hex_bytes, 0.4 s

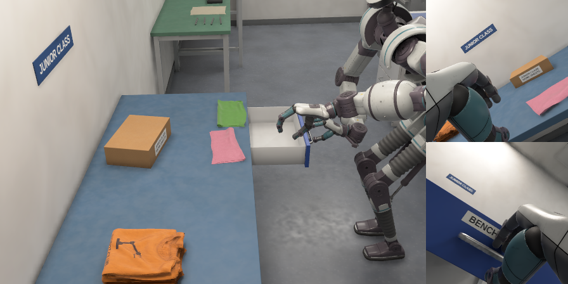R 441 1195 2073, -91 42 2, -42 -91 1, 43, tips 21 23 153, 29 86 154, 6 87 154. L 262 913 1616, -56 83 1, 83 56 -2, 51, tips 21 -22 153, 30 -93 154, 6 -93 154. Base. Camera 1892, -2 51 86, 100 4 0

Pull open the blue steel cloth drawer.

8008008008008008008BB80A81E7FF80884F7F88008197FE800800800800800800923800800800800800800800800800800800800
